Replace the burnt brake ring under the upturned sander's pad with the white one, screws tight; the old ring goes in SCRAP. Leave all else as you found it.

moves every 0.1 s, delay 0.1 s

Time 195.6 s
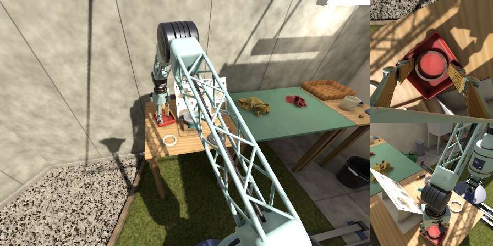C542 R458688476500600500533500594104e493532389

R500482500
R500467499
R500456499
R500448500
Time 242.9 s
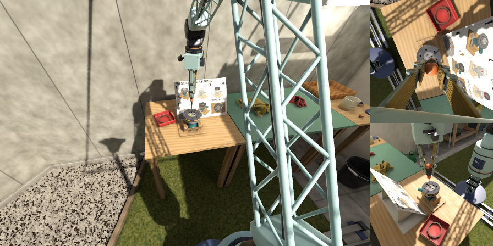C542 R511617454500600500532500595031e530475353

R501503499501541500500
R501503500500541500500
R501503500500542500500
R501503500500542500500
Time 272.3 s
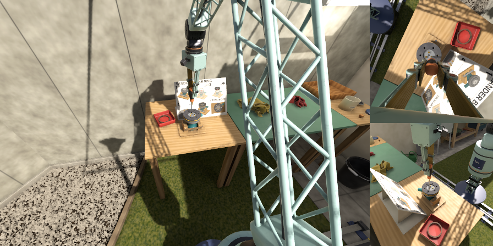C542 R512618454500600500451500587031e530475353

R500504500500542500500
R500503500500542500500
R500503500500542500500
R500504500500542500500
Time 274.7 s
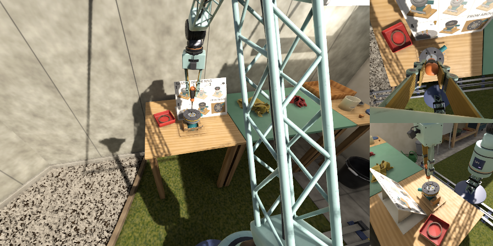C542 R512618454500600501600500491031e530475353

R500496501499496500500
R500490499500495500500
R499490497501482500500
R498496497500467500500
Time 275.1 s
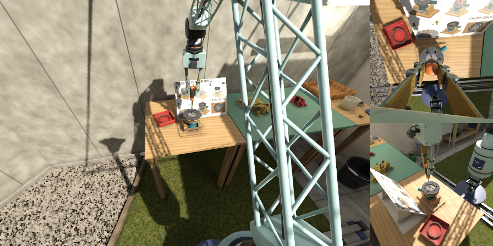C542 R512616454500600500600500498031e530475353

R499500496500460500500
R499500497499459500500
R499499495500459500500
R498500496500458500500
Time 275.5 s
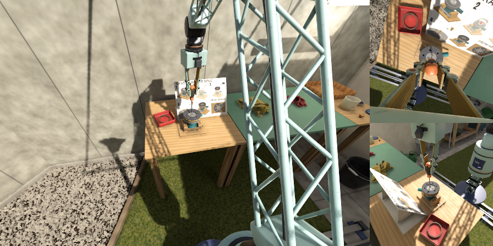C542 R511615453500600500587500549031e530474351

R498500495500458500500
R499499496500459500500
R499500496500459500500
R499499496500458500500
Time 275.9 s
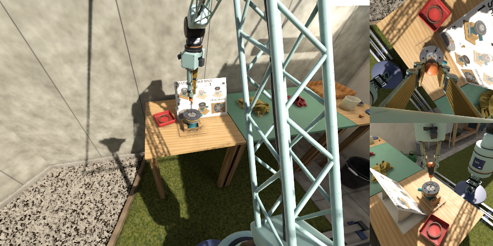C542 R510615451500600500542500591031e530473350

R498500496500458500500
R499500495500459500500
R499500496500458500500
R498500497499458500500
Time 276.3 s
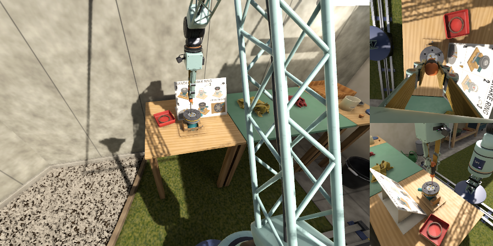C542 R510615449500600500481500598031e530472348

R499499498499469500500
R500500499500486500500
hold
hold
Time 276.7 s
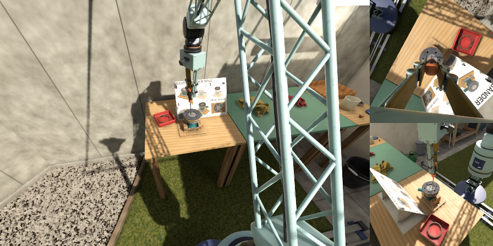C542 R509615448500600500441500581031e529471348

R500500500
R500502500
R500506500500499500500
R500507500
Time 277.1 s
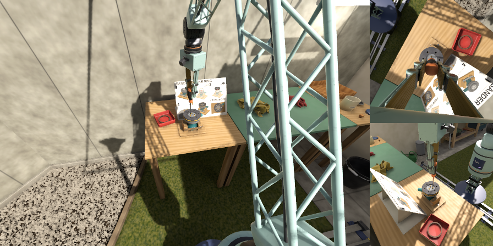C542 R509615448500600500441500581031e529471348

R500505500500503500500
R500504500500517500500
R500504500500532500500
R500504500500540500500
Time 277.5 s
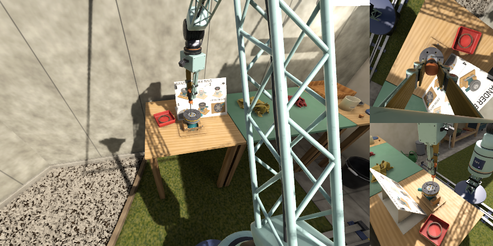C542 R509617448500600500449500586031e529472349

R500504500500542500500
R500504500500542500500
R500504500500542500500
R500504500500542500500
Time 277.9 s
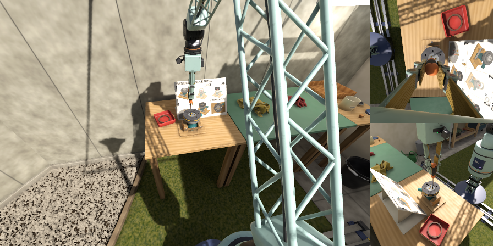C542 R509617448500600500506500600031e529472349

R500504500500542500500
R500504500500542500500
R500503500500541500500
R500503499500541500500
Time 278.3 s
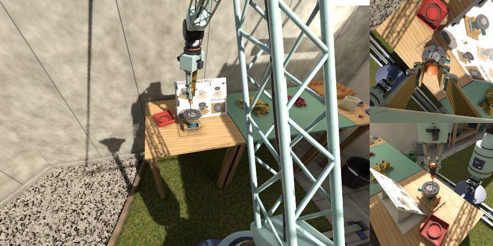C542 R509617448500600500563500578031e529472349

R500503499500542500500
R500503499500542500500
R501503501499542501500
R501503501499541501500
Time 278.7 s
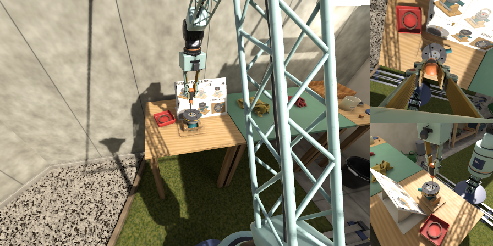C542 R509617448501600501596499528031e529472349

R499503499500541500500
R500503499500542500500
R500503499500542500500
R501503501499542501500
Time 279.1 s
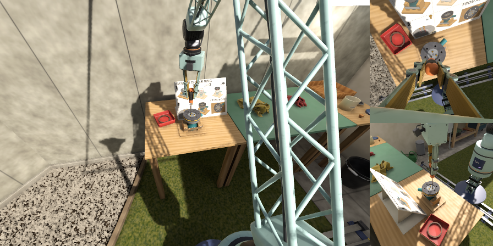C542 R509617448501600501595499467031e529472349

R500503499500542501500
R499503499500542500500
R499503499500541500500
R500503501499541501500
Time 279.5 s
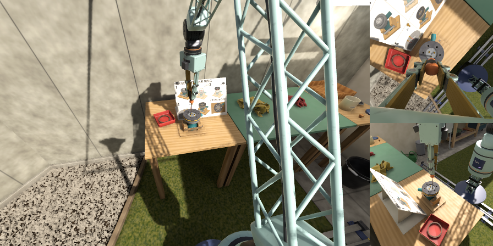C542 R509617448500600501558500419031e529472349

R500503500500542501500
R500503500500542501500
R499503500500541500500
R501503500500541501500
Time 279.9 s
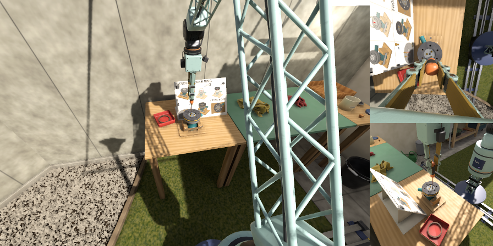C542 R509617448500600500501500400031e529472349

R500503499501542501500
R500503500500542501500
R499503500500541500500
R499503500500541500500
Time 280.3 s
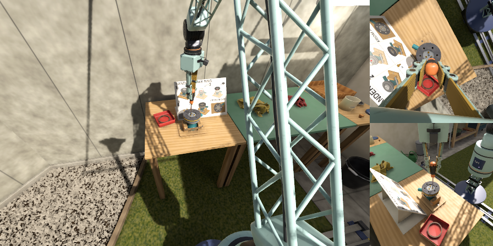C542 R509617448500600500443500418031e529472349

R501502500500538501500
R501497500500523501500
R501493500500504501500
R499493500500483500500
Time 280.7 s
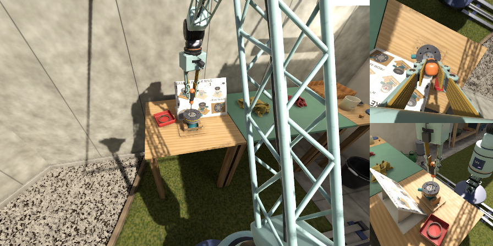C542 R510617448500600500411500455031e529472348

R498497501500467499500
R500500500500460500500
R500499500500459500500
R502500501500459501500
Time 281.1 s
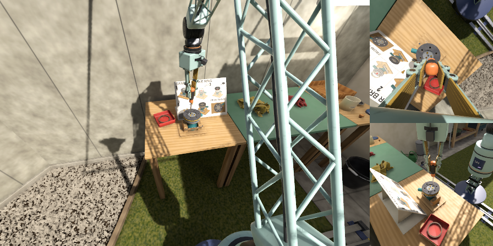C542 R509615448500600500436500423031e530471348

R500500500500459500500
R500500499500459500500
R499499500500460500500
R500500500500460500500
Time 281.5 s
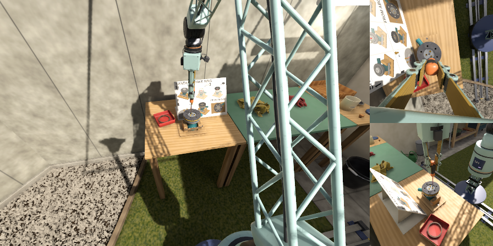C542 R509615448500600500491500400031e530471348

R500500500500459500500
R500500500500459500500
R500500500500459500500
R500500500500459500500
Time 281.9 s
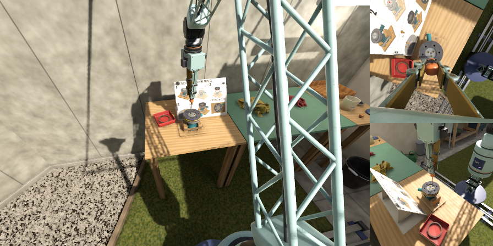C542 R509615448500600500550500413031e530471348

R500499500500459500500
R500499500500459500500
R500500500500459500500
R500500500500459500500
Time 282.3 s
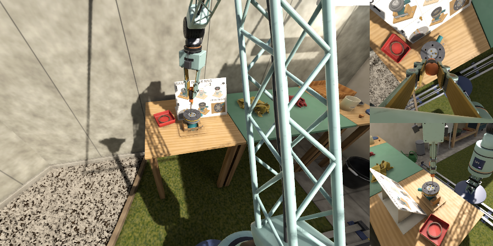C542 R509615448500600500591500458031e530471348

R500500500500459500500
R500500500500459500500
R500500500500460500500
R500500500500460500500
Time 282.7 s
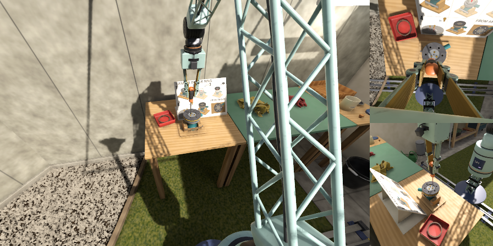C542 R509615448500600500598500518031e529471348

R500500500500459500500
R500499500500459500500
R500499500500459500500
R500500500500459500500
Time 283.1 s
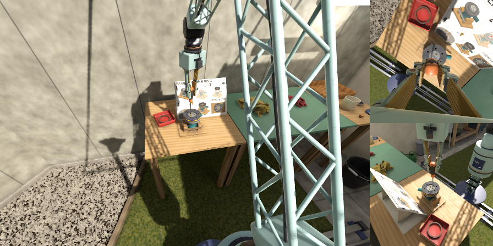C542 R509615448500600500571500571031e529471348

R500500500500459500500
R500500500500459500500
R500499500500459500500
R500500500500459500500
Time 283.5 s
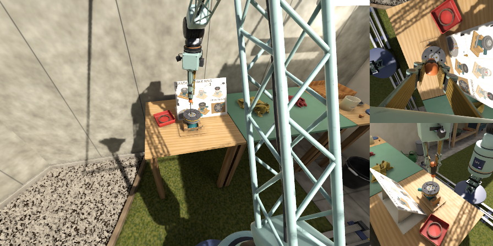C542 R509615448500600500517500599031e529471348

R500500500500459500500
R500500500500459500500
R500500500500464500500
R500500500500479500500
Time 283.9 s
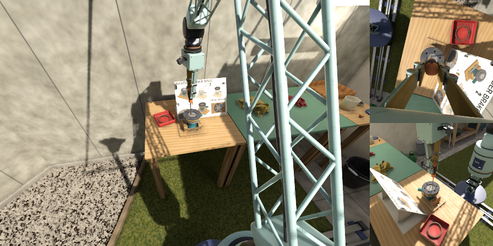C542 R509615448500600500457500590031e529471348

hold
hold
R499503500
R499506500
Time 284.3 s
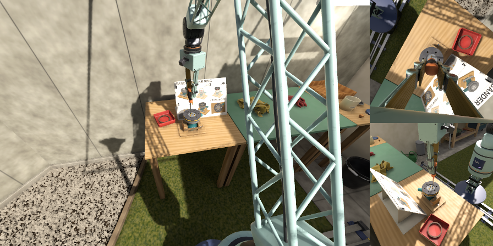C542 R509615448500600500441500581031e529471348

R500506501500499500500
R500504500500502500500
R500504500500517500500
R500504500500533500500
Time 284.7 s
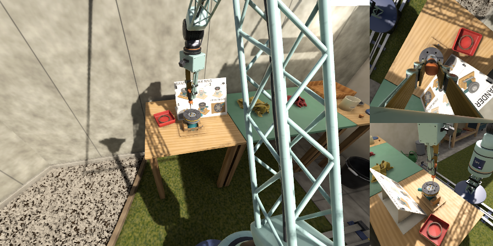C542 R509617448500600500442500581031e529472349

R502503500500540501500
R502503500500541501500
R501503500500542500500
R499503499500542499500
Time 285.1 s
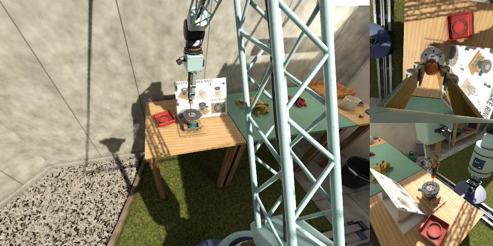C542 R510617449499600500491500600031e530472349

R499503499500542499500
R500503499500541500500
R501503501499541501500
R500503501499542500500
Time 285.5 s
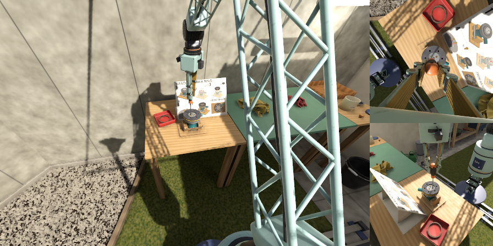C542 R509617448500600501550499587031e529472349

R500503499500542500500
R500503499500542500500
R500503499500541500500
R499503500499542500500
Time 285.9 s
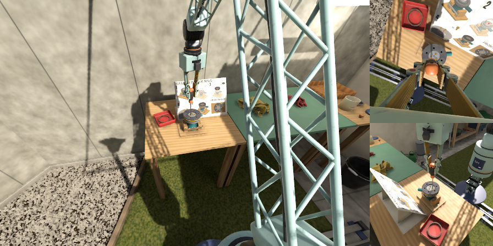C542 R509617449500600501591499542031e529472349

R499503499500542500500
R501503499500542501500
R500503499500541501500
R500503501499541501500
